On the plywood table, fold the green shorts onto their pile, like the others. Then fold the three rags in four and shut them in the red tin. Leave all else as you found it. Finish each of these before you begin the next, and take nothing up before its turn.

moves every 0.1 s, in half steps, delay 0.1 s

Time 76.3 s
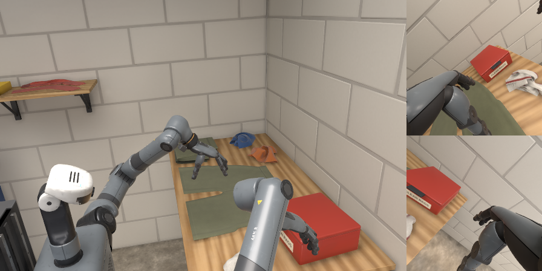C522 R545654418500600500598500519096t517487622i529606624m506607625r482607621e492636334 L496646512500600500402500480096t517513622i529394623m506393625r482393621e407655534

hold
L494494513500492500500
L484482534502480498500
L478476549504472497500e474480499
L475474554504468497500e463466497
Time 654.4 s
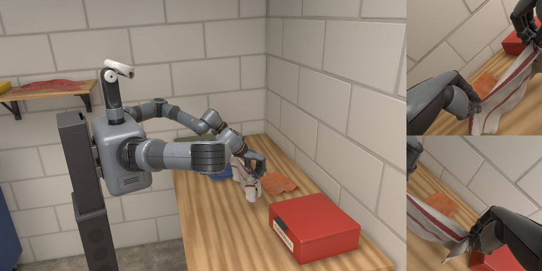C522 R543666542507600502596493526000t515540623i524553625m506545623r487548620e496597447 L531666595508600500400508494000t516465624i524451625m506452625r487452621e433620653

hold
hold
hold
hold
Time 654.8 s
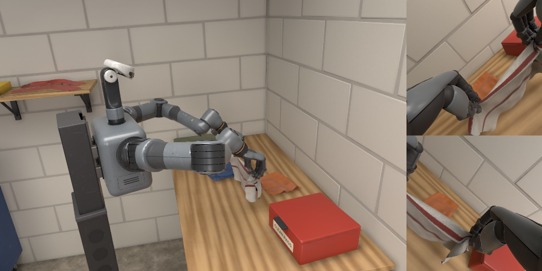C522 R543666542507600502596493526000t515540623i524553625m506545623r487548620e496597447 L531666595508600500400508494000t516465624i524451625m506452625r487452621e433620653

hold
hold
hold
hold
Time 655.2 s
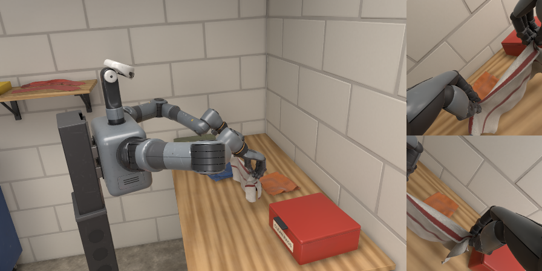C522 R543666542507600502596493526000t515540623i524553625m506545623r487548620e496597447 L531666595508600500400508494000t516465624i524451625m506452625r487452621e433620653

hold
hold
R516506500500498500500 L513506506
R530512500500498498500 L528512510500498500500
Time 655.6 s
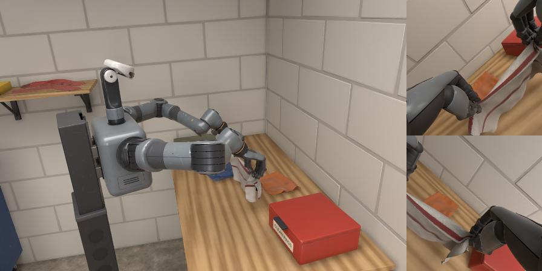C522 R544666542507600502596493527000t515540623i524553625m506545623r487548620e496597447 L531666595508600500400508494000t516465624i524451625m506452625r487452621e434620653

R538514499500496498500 L536514511500498498500
R538514499502496498500 L536514511502498498500
R536512499502496498500 L534514512502496498500
R536512499502496498500i498474487 L532512512
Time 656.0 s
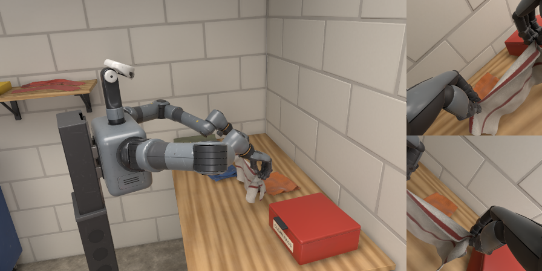C522 R551668542508600503595491530000t515540623i524553625m506545623r487548620e498599449 L539668597508600501401508493000t516465624i524451625m506452625r487452621e438622650

R536512499500496498500 L532514512502498498500
R536514499500496498500i498474487 L532514514501498496500
R524510497 L519510509
hold
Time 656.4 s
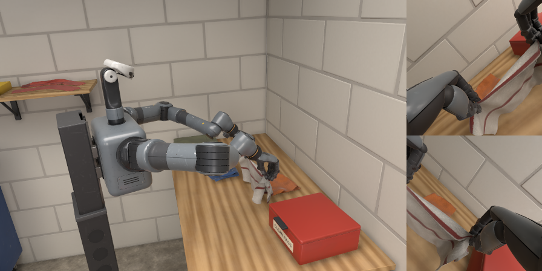C522 R559670543509600503594490533000t515541623i524553626m506545623r487548620e500600451 L546670598510599501401510491000t516465624i524451625m506452625r487452621e441624647

hold
hold
L499502506
hold
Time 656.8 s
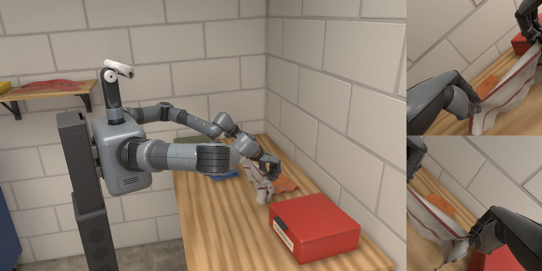C522 R559670543510599504594490533000t515541623i524553626m506545623r487548620e499601450 L546670598511599501401511491000t516465624i524451625m506452625r487452621e441624647

hold
hold
hold
hold
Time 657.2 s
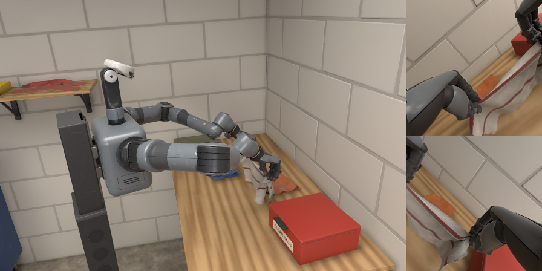C522 R559670543510599504594490533000t515541623i524553626m506545623r487548620e499601450 L546670598511599501401511491000t516465624i524451625m506452625r487452621e441624647

hold
hold
hold
hold
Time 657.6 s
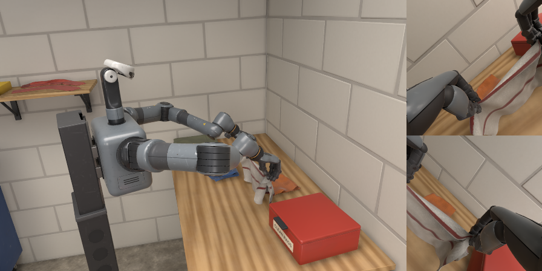C522 R559670543510599504594490533000t515541623i524553626m506545623r487548620e499601450 L546670598511599501401511491000t516465624i524451625m506452625r487452621e441624647

hold
hold
hold
hold
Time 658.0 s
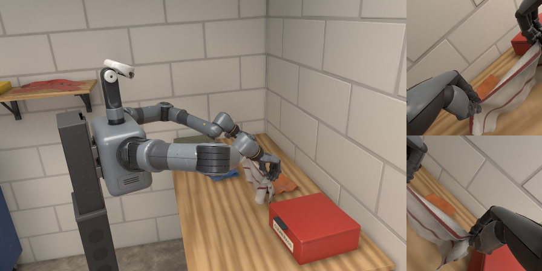C522 R559670543510599504594490533000t515541623i524553626m506545623r487548620e499601450 L546670598511599501401511491000t516465624i524451625m506452625r487452621e441624647

hold
hold
hold
hold
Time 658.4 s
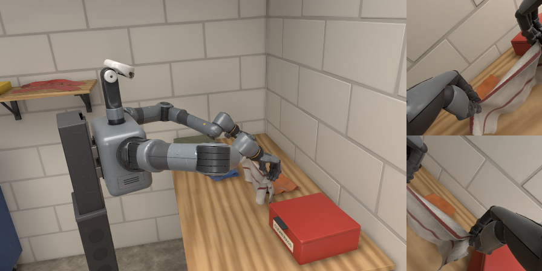C522 R559670543510599504594490533000t515541623i524553626m506545623r487548620e499601450 L546670598511599501401511491000t516465624i524451625m506452625r487452621e441624647

hold
hold
hold
hold
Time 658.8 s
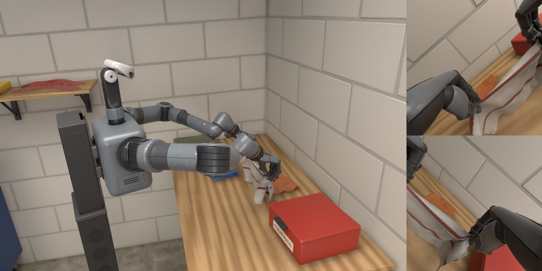C522 R559670543510599504594490533000t515541623i524553626m506545623r487548620e499601450 L546670598511599501401511491000t516465624i524451625m506452625r487452621e441624647

hold
hold
hold
hold
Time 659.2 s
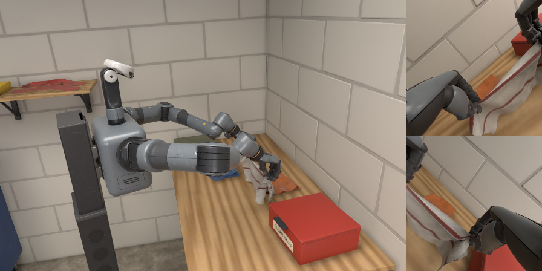C522 R559670543510599504594490533000t515541623i524553626m506545623r487548620e499601450 L546670598511599501401511491000t516465624i524451625m506452625r487452621e441624647

hold
hold
hold
hold
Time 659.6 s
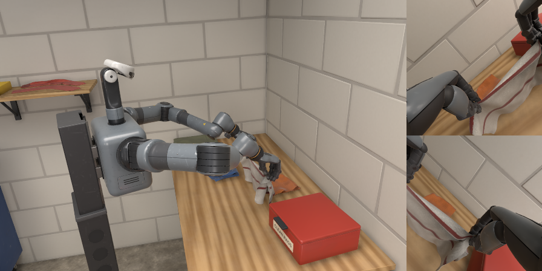C522 R559670543510599504594490533000t515541623i524553626m506545623r487548620e499601450 L546670598511599501401511491000t516465624i524451625m506452625r487452621e441624647

hold
hold
hold
hold
hold
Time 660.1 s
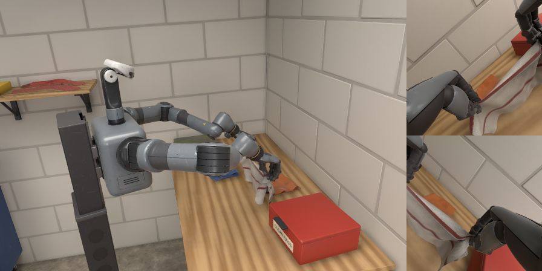C522 R559670543510599504594490533000t515541623i524553626m506545623r487548620e499601450 L546670598511599501401511491000t516465624i524451625m506452625r487452621e441624647

hold
hold
hold
R501502496e499520494
Re498538488
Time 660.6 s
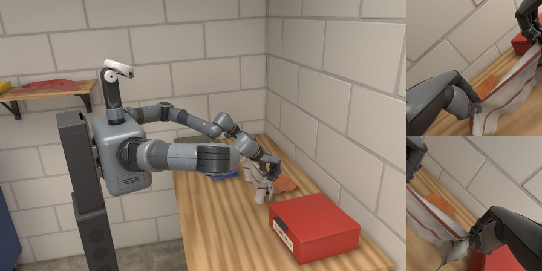C522 R559670543510599504594490533000t515541623i524553626m506545623r487548620e500602450 L546670598511599501401511491000t516465624i524451625m506452625r487452621e441624647

R501504494500502500500e498546486 Le500494502
Re496544486
Re496548488
Re497554492
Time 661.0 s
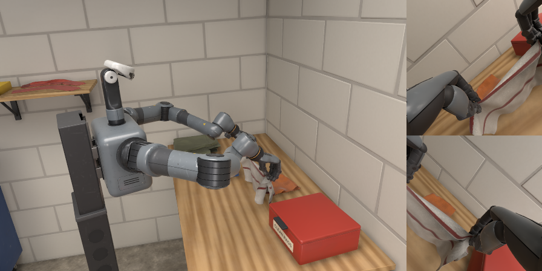C522 R559671543510599504594490533000t515541623i524553626m506545623r487548620e499612448 L546670598511599501401511491000t516465624i524451625m506452625r487452621e441624647

Re495552495
Re493554493
Re491562495
Re490570499
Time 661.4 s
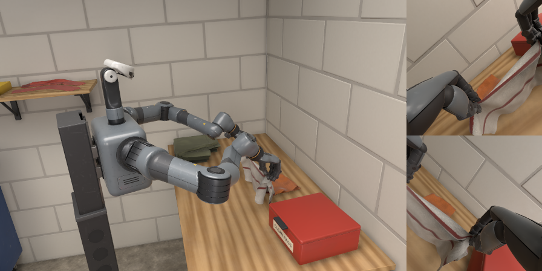C522 R559671543510599504594490533000t515541623i524553626m506545623r487548620e498624447 L546670598511599501401511491000t516465624i524451625m506452625r487452621e441623647

R501500496e489572506
Re487574510
Re484580514
Re483582524
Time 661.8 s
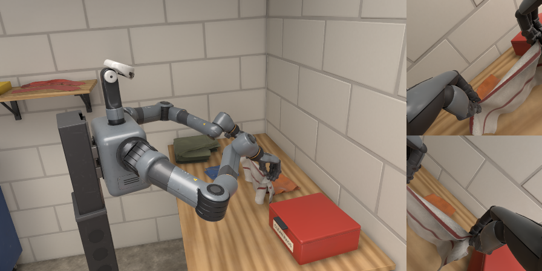C522 R559670543510599504594490533000t515541623i524553626m506545623r487548620e496639450 L546670598511599501401511491000t516465624i524451625m506452625r487452621e441623647

R503502494e480582531 L499502506
Re475584536
R489502491e475564526 L486502502500498502500
R466502486497500504500e478532503 L463502497501498506500
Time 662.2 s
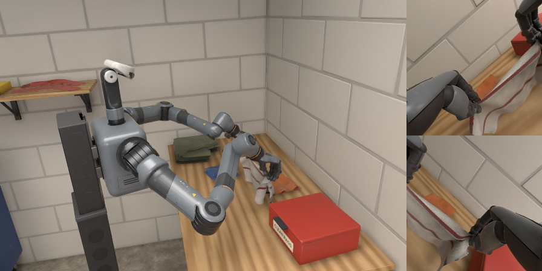C522 R558671543509599504594490533000t515541623i524554626m506545623r487548620e491655456 L545670598510599500401510491000t516465624i524451625m506452625r487452621e440623647

R449500483495498509500 L447500493501500510500
R443498481495496509500 L442498492501500510500
R443500481495496509500 L442502490499500510500
R445500481495496509500 L442502490499500510500
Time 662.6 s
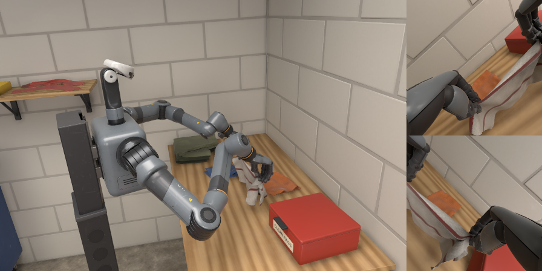C522 R546670540504600501593496536000t515541623i524554626m506545623r487548620e488657453 L534670595504600500401504491000t516465624i524451625m506452625r487452621e436622651

R443500483495496511500 L442502490499500510500
R443500483495496511500 L440502490499500510500
R443500483495496509500 L442500490500500512500e482488513
R443500483495496509500 L442500488502500512500e482484513
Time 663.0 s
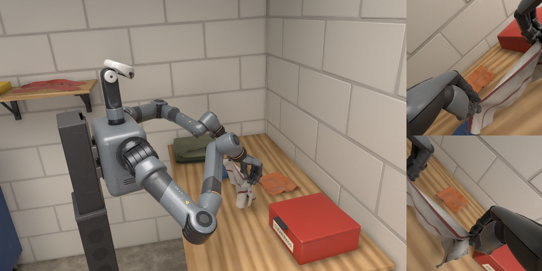C522 R534670537497600498592503540000t515541623i524554626m506545623r487548620e485657449 L521670592497600499400497491000t516465624i524451625m506452625r487452621e432621654

R443500483495496511500 L442500490501500510500e483486510
R445500483495498511500 L442502488499500510500
R451502484495498509500e475532507 L448504491499500510500
R464506489495498509500e470556530 L463508495500500512500
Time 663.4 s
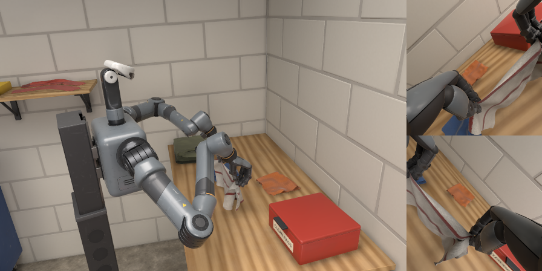C522 R523670535491600495590510542000t515541623i524554626m506545623r487548620e481660448 L510670589491600499401490491000t516465624i524451625m506452625r487452621e428619656

R475510491495500511500e470564544 L473510498500500512500
R479512491495502511500e470558546 L477512497499500510500
R487514494495502509500e478538533 L486512500501500508500
R500514498497502506500e495510511 L498516502501500508500
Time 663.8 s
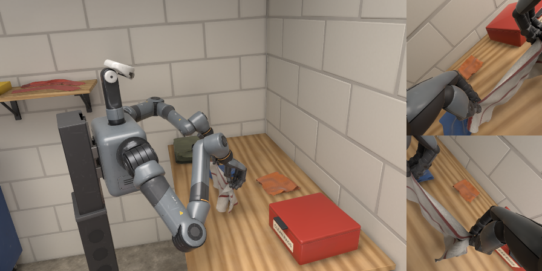C522 R518672534485599493589517542000t515541623i524554626m506545623r487548620e476671457 L505672588484599498402484490000t516465624i524450625m506452625r487452621e428618656

R510516499497500504500e506496497 L509518505501500506500
R516518498497500504500e506496499 L513518506499500506500
R520516501499502504500e506498503 L517518508499500506500
R525514503499502504500e509498507 L523516509
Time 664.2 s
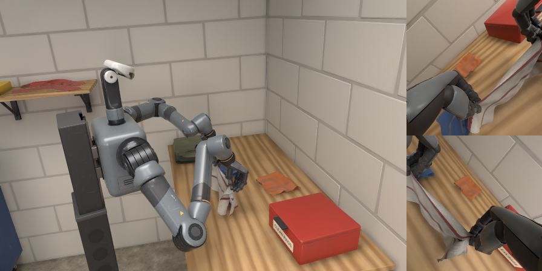C522 R521676534481598491589520542000t515541623i524554626m506545623r487548620e477670457 L508675589479598498403479491000t516465624i524450625m506452625r487452621e431620654

R527514504497500504500e512496511 L526514511501500504500
R529514504497500504500 L528514510501502506500
R529512504499502504500 L530514510501500506500
R529512504499502504500 L527514508501500504500
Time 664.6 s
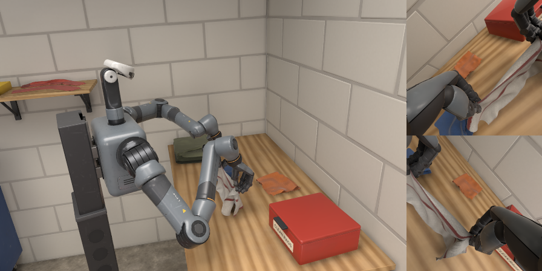C522 R526678536478597489588524541000t515541623i524554626m506545623r487548620e480670460 L514678590476597498403475491000t516465624i524450625m506452625r487452621e435621652

R529512504499502504500 L528514510501500504500
R529514504499500504500 L528514510501500504500
R529516504499500504500 L528516510499500504500
R527520502499502504500 L525522509
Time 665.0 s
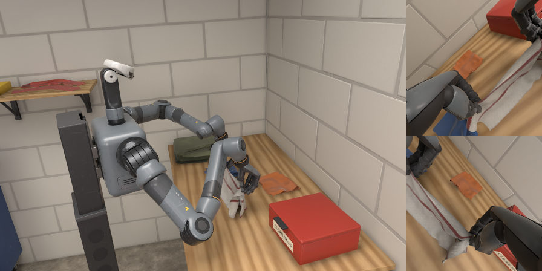C522 R532681537475596488587527541000t515541623i524554626m506545623r487548620e483669462 L520681591472596497404472491000t516465624i524450625m506452625r487452621e439622649

R525524503498502502500 L523526509500500502500
R525524503498500502500 L521526509501500504500
R525524503498500502500 L523526509
R525526503498502502500 L523526509500500502500
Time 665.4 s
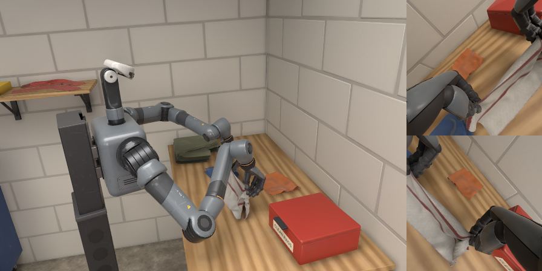C522 R538686538473595487586530541000t515541623i524554626m506545623r487548620e485668464 L525686593470595497405470491000t516465624i524450625m506452625r487452621e442624646

R525526503498502502500 L523528509500500502500
R525524503 L523526509501500504500
R523524503498500502500 L521526507
R525526503499500504500 L523526509500500502500
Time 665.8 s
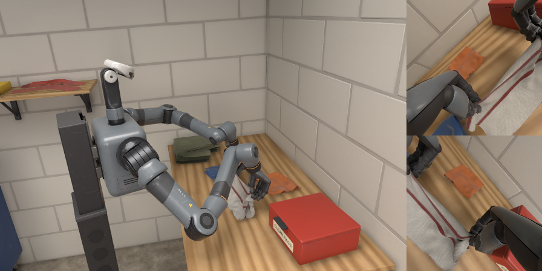C522 R543691539471595486586532541000t515541623i524554626m506545623r487548620e486668467 L530691594468595497406468491000t516465624i524450625m506452625r487452621e446627642

R525526505 L523528509500500502500
R525526505498502502500 L523528509500500502500
R518520502 L517522508
R508510499 L507512505502500502500
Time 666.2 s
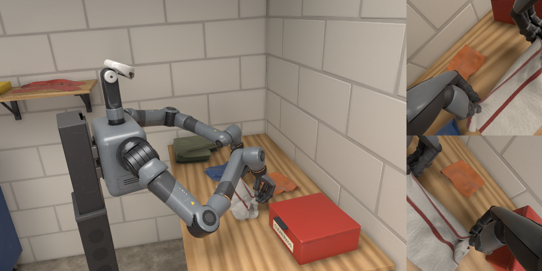C522 R548696541469594485585534540000t515541623i524554626m506545623r487548620e488667469 L535696595466594496406466491000t516465624i524450625m506451625r487452621e449629638

hold
hold
hold
R510510501 L509510507
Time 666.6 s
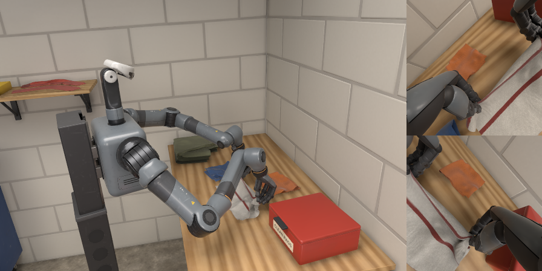C522 R548696541469594485585534540000t515541623i524554626m506545623r487548620e488667469 L535696595466594497406466491000t516465624i524450625m506451625r487452621e449629638

R520518501 L519520508
R523522503 L523526507
R523524503 L521526509
R523524503 L521524509
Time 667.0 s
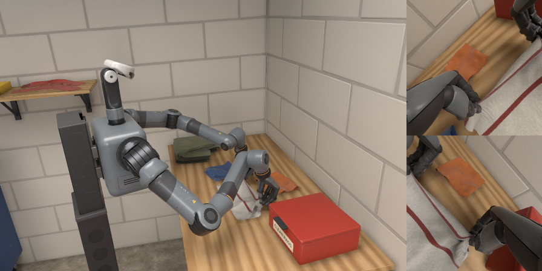C522 R552700542469594485585534540000t515541623i524554626m506545623r487548620e489667472 L540700596466594497407466491000t516465624i524450625m506451625r487452621e452631634

R523522503 L521524509
R523522503 L521524509
R523522503 L521522509
R523518503 L521518507
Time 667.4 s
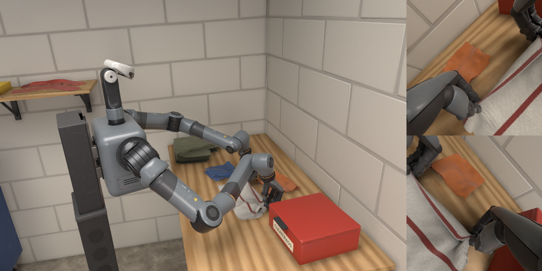C522 R557705543469594485585534540000t515541623i524554626m506545623r487548620e491666475 L545705597466594497407465491000t516465624i524450625m506451625r487452621e455633629

R523512503 L521512507
R523508503 L521510509
R521508503 L521508509
R512506500 L513506506
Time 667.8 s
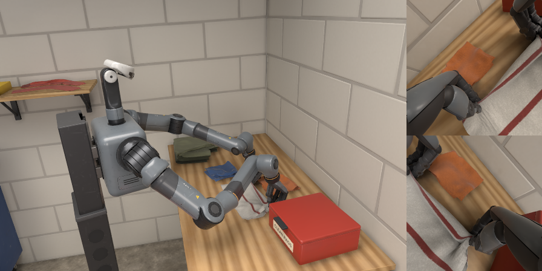C522 R562707544469594485585534540000t515541623i524554626m506545623r487548620e493665478 L549707598466594497407465491000t516465624i524450625m506451625r487452621e458634623

hold
hold
hold
Rt507532483i498477489m500494496r500502501 L501500504500502498500t506462480i498521489m500510493r500498501
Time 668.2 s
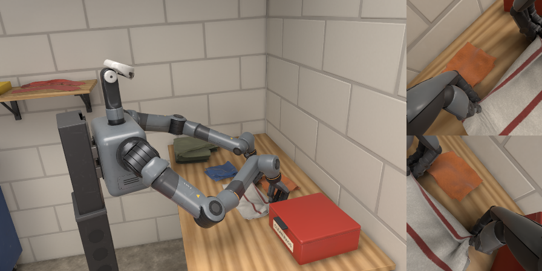C522 R563707544470594485585534540000t515541623i524554626m506545623r487548620e493665478 L550707598466594497407466491000t516465624i524450625m506451625r487452621e458634622

R502502498502500498500t504513494i500495497m500509501r499513502 L501500504499502496500t503482492i500503497m500495498r499488502e497496510
R500500498501500496500t502487501i501515500m500523502r498522501 L501498504501500494500t501507499i502483501m500477502r498477502e494494515
R500498498501500496500t501476502i502520500m500524502r498525501 Lt501517500i502478501m500476500r498478500
R500498498501502496500t501472502i502520499m500520501r499515499 L500498502501500496500t500523501i502479500m500479499r499485499
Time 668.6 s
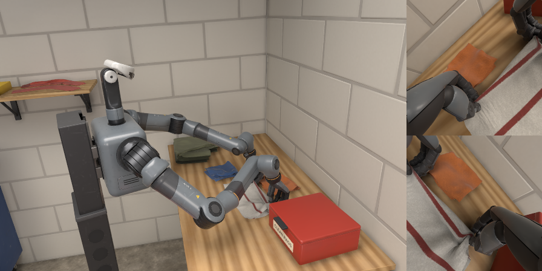C522 R563706544472595486586531540015t517533623i525565626m506564625r486567622e493665477 L550706599469595497405469491016t517468623i525438625m506433626r486433623e457633624

R500498500503502496500t500484501i501511499m500513500r499508499 L500496500499500494500t500515501i501486499m500491498r499492498
R500496500503500496500t500496499i500503499m500506500 L500494500499500494500t500505500i501494499
R498494500503500494500 L500494500501500492500i500498500m500501500
R498494500503500494500 L500494498501500492500t500499500r500499500
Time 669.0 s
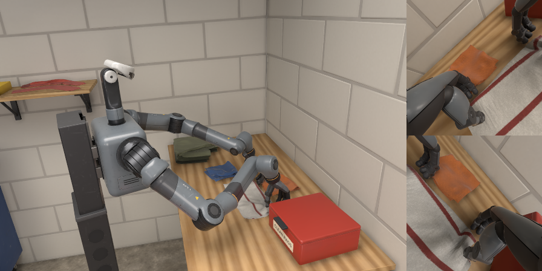C522 R563706544476596489587527541041t517518623i526576625m506575625r485575621e491666475 L551705599473596498404473491041t517482623i526424625m506424624r485425621e456633627

R500494500503500494500 L498494500501500492500
R502492500503500494500 L500494502501500492500
R500492498503500492500 L500492500501500494500
R498484500503500492500 L500484500501500492500
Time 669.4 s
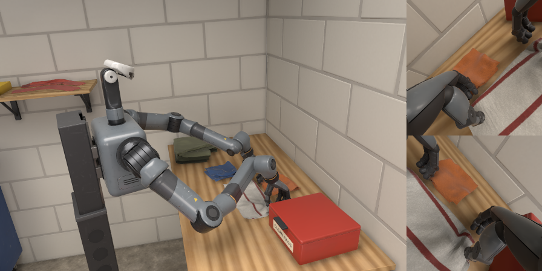C522 R564704544481598491589521541040t517519623i526575625m506575625r485575621e490667473 L551704599479598498403479491040t517482624i526425625m506425624r485425621e454633630

R498476500505500491500 L498476500501500492500
R498472498505500491500 L496472501501500492500
R498474498503500494500 L498474500501500492500
R500484500501500496500 L498484498499500494500
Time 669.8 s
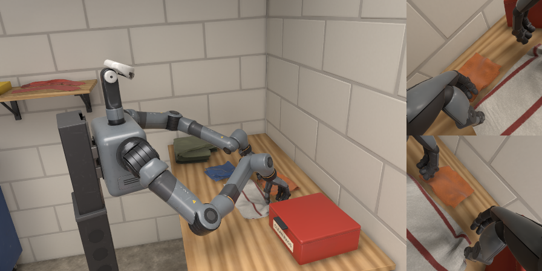C522 R563699544487599494590515542040t517519623i526575625m506575625r485575621e489667471 L551699599485599499402485491040t517482624i526425625m506425624r485425621e452632634

R500494500
L500500500
hold
R498496498 L500498498500502500500t500503500i500497500m500497500r500497500
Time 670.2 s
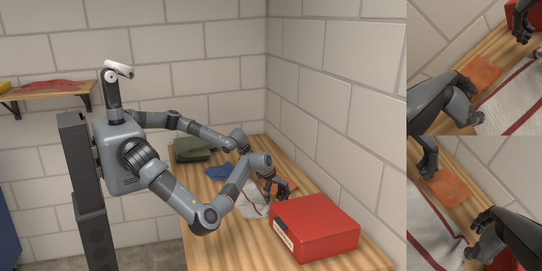C522 R563698544488599494590514542040t517519623i526575625m506575625r485575621e489667471 L551698599486599499401486491040t517482624i526425625m506425624r485425621e451632635

R491478491503500496500 L497494494500514498500t500508500i501492500m500491500r499491500
R484456484505502491500 L493488491499526496500t500514500i501487500m500486500r499486500
R479446479505502489500 L488484489499530494500t500517500i502484500m500483500r499484500e490486517
R477444479504502487500 L488484489499530494500t500516500i501485500m500485500r499486500
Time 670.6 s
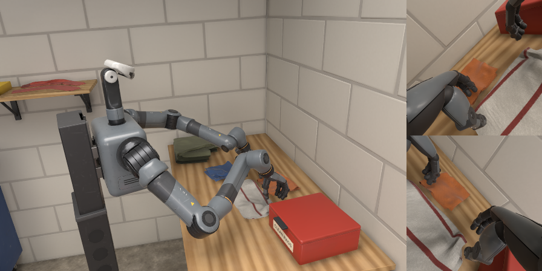C522 R561690541493600497591508541040t517519623i526575625m506575625r485575621e487667466 L549696597489599500401489506066t517494624i527412625m506412624r484411621e449630637

R477446479505502489500 L488486487499532496500r499491500
R479446479505502489500 L490488487499532496500
R481446480507502489500 L490486487499530496500
R481450478505504489500 L490486489499530496500
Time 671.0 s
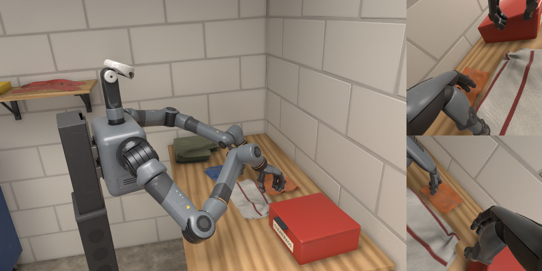C522 R556679537502600501592498540040t517519623i526575625m506575625r485575621e483667460 L547693595492600503405492529086t517505624i528402625m506402624r483402621e448629640

R482468468503506492500e484496468 L491494481497532496500
R484486458503508494500 L491502477496532497500
R487496451501508494500 L492508473496532499500
R487496451501508494500 L492508471498532498500
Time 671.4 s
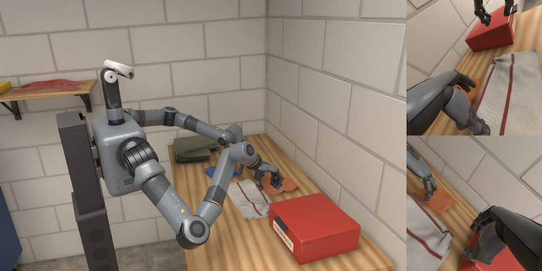C522 R553674529508600503593491535040t517519623i526575625m506575625r485575621e478667453 L546693590495600502414495551086t517505624i528402625m506402624r483402621e448629640

R488496453501508494500 L492508473498532498500
R488496453501508494500 L491508475498530498500
R486496453501510494500 L490508473498530498500e509502489
R486496453501510494500 L492506471496532499500
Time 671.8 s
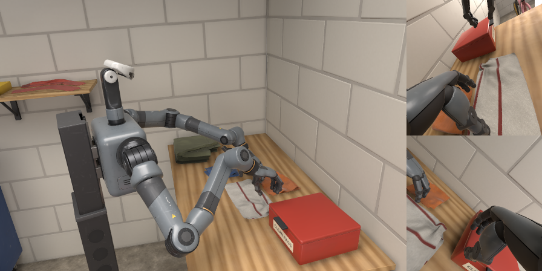C522 R550673518514599503595486529040t517519623i526575625m506575625r485575621e469668447 L544695584497600501429497570086t517505624i528402625m506402624r483402621e449630637

R488496453501508494500 L495506474496532499500
R488496453501508494500 L492508473498532498500
R485496452501508494500 L492508473498532498500
R485496452503508494500 L490508473498532498500
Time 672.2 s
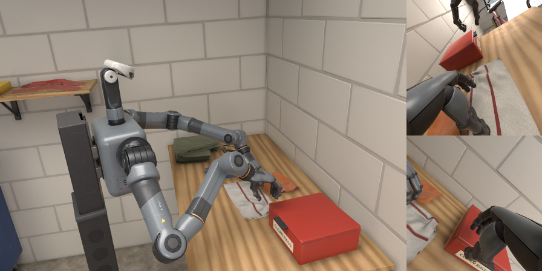C522 R548672508519598504596481523040t517519623i526575625m506575625r485575621e459668441 L542697578498600500448499585086t517505624i528402625m506402624r483402621e452633633

R488496453503510494500 L491508475498532498500
R488496453501510494500 L493508475498532498500
R486498453501508494500 L492508473496532499500
R488498455501508494500 L493508475498528498500
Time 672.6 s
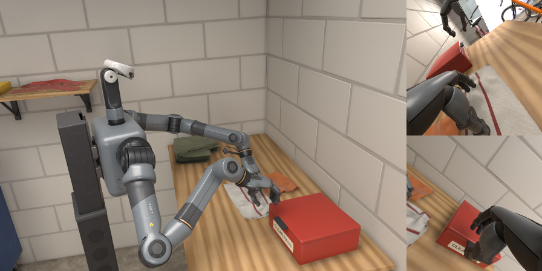C522 R545671498524597504596476516040t517519623i526575625m506575625r485575621e448669438 L540699572499600498470502595086t517505624i528402625m506402624r483402621e455636627

R492498471499506496500 L496504484500518498500
R497498490 L499500494500506500500
hold
hold
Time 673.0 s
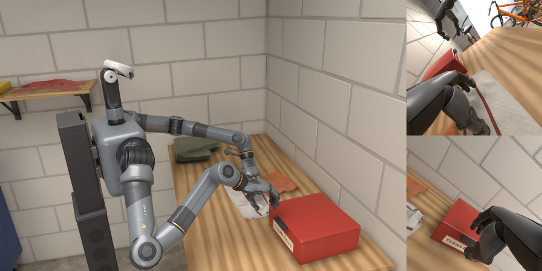C522 R544671494526597504596474513040t517519623i526575625m506575625r485575621e444669438 L540699570499600498477502597086t517505624i528402625m506402624r483402621e456636625

hold
L498514500
L498530500
L500536498e503510490
